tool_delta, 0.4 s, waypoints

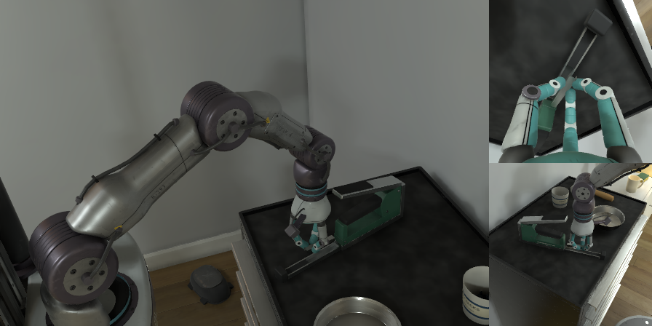R 48 794 829, -5 100 -4, -52 1 86, 10, tips 0 -15 123, 9 5 122, -9 5 122. Camera 837, -6 57 82, 99 11 0

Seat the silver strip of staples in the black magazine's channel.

R496497509500500500490t500509496i498495499m502495498
